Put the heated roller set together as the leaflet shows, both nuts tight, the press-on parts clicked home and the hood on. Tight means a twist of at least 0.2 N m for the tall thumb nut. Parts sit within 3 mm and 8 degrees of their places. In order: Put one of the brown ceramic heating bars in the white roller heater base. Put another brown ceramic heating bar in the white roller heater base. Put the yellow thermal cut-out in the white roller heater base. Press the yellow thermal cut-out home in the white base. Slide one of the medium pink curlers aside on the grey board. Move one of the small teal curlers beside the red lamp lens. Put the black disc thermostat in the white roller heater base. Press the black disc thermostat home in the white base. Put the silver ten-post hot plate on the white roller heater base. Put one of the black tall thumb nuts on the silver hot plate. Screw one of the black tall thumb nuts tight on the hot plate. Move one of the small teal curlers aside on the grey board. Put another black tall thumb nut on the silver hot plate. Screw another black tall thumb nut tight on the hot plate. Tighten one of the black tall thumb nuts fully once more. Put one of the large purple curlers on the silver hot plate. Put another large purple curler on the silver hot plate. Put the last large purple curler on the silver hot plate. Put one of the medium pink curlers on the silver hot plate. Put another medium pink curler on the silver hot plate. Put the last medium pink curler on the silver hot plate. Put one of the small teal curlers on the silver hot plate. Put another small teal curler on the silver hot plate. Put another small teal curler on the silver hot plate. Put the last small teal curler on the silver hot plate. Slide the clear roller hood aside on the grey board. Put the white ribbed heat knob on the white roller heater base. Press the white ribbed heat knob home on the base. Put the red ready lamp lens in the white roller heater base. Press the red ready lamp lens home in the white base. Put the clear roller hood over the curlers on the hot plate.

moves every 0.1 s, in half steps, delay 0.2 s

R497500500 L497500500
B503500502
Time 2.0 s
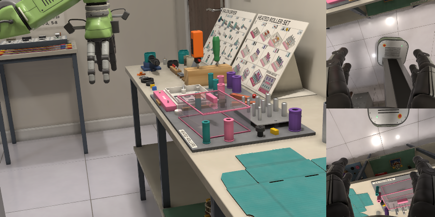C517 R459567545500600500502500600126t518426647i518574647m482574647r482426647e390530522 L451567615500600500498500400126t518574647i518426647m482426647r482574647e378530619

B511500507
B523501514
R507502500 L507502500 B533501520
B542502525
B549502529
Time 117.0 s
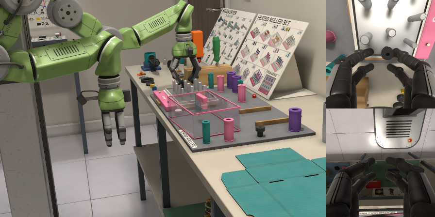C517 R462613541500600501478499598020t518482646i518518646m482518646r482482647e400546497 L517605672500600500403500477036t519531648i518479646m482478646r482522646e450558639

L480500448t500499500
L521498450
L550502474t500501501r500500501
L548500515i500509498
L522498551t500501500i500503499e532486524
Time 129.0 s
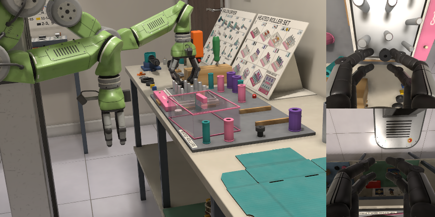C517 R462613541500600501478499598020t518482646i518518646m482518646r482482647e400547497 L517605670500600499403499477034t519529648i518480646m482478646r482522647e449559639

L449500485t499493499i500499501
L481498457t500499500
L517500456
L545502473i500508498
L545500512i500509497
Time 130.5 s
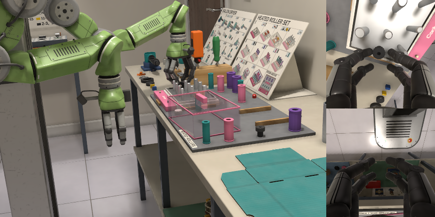C517 R462613541500600500478500598020t518482646i518518646m482518646r482482647e400547497 L512605668500600500420500440029t518521646i518476647m482478646r482522647e444560636

L492500496500450500500t500501500
L495500496500458500500
L495500496500470500500i500502499
L496500498500484500500
hold
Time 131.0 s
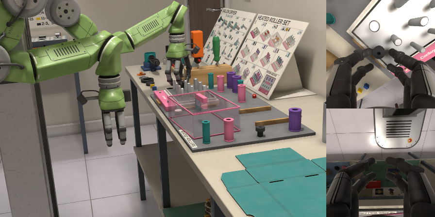C517 R462613541500600500478500598020t518482646i518518646m482518646r482482647e400547497 L511605667500600500450500413031t518523647i518476647m482477646r482522647e443562636

Li500503499
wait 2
Li500503500
L500498500t500497500i500501500m500502500r500496500
Lt500491500i500499500m500508500r500494500
Lt500490500m500510500r500494500
Lt500495500m500505500r500494500
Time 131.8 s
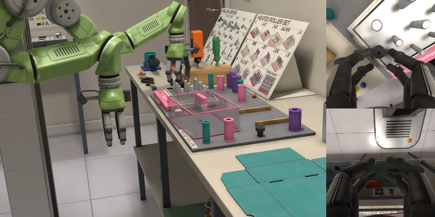C517 R462613541500600500478500598020t518482646i518518646m482518646r482482647e400547497 L511605667500600500454500411028t518521647i518477647m482478646r482520647e443563635

Lt500500499m500505500r500495500
Lt500488494i500518494m500515493r500483492
Lt500476488i500535484m500531482r500469481
Lt500469482i500543475m500537474r500463473
L500498500499502498500i500542476m500530479r500470479
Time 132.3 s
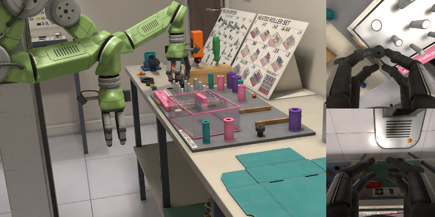C517 R462613541500600500478500598020t518482646i518518646m482518646r482482647e400547497 L510605667500600500454500411020t518514646i518478646m482493643r482506643e443563635

L501498502499514498500t500471483i500541477
L504498505500530500500t500472484m500529481r500471481
L504498505500536500500i500540478m500528481
L504498505500534500500
L504498502500522500500t499473485i500539479m500527482r500472482
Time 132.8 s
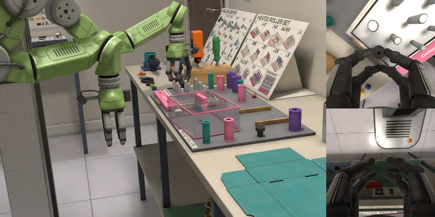C517 R462613541500600500478500598020t518482646i518518646m482518646r482482647e400547497 L511605667500600500439500421018t519513646i518479646m482495642r482505642e444562636

hold
Li500538480m500527483r500473482
hold
L502498499502504499500m500526483
L503498500502518499500r500474483
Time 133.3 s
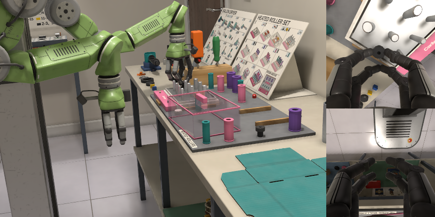C517 R462613541500600500478500598020t518482646i518518646m482518646r482482647e400547497 L511605668499600500432499427018t519513646i518479646m482495642r482505642e444562636

L507498503500532500500
L507498503499536498500
L507498503499536498500
L506498501500524500500
hold
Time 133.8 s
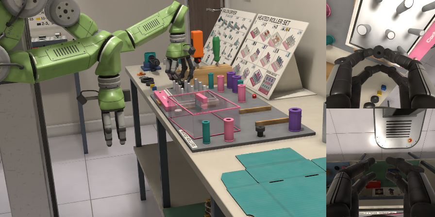C517 R462613541500600500478500598020t518482646i518518646m482518646r482482647e400547497 L512605669500600500416500446018t519513646i518479646m482495642r482505642e445561636

hold
Lt500474486i501536482m500526484
L500498503500502500500
L501498504500516500500
L503498508500530500500i501535482m500525484r500475484
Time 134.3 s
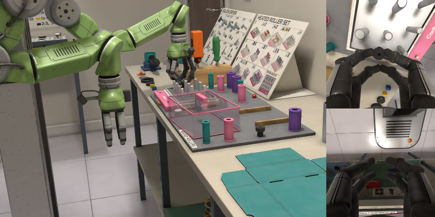C517 R462613541500600500478500598020t518482646i518518646m482518646r482482647e400547497 L512605668500600500414500450017t519513646i518480646m482495642r482505642e445561636

L503498508500534500500
L503498508502534499500
L502498506502522499500t498475487i501534483
hold
L500498507500502500500t498476487i501534483m500524485r500476485
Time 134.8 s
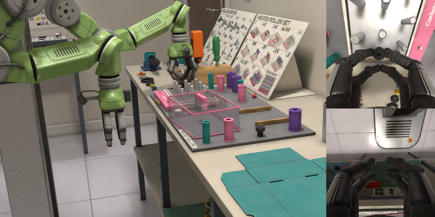C517 R463613541500600500478500598020t518482646i518518646m482518646r482482647e400547497 L513605669500600500403500475016t520512646i518480646m482495642r482505642e446560637

Li502533483
Li502533484m500523486r500477486
L500498507502502499500t498477488i502532484
L503498508502516499500i502532484
L503498508500530500500i502532484
L506498508500538500500i502532484
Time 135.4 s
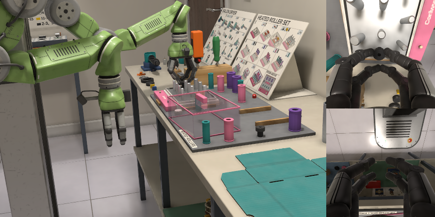C517 R462613541500600500478500598020t518482646i518518646m482518646r482482647e400547497 L513605669500600500403500476017t520513646i518480646m482495642r482505642e446560637

L507498510502536499500i503531485
L504498512502522499500i503528486m500522487r500478487
Lt498479489i503526488m500521488r500479488
Li503525488m500520488r500480488
Lt498480490i503524489m500519489r500480489
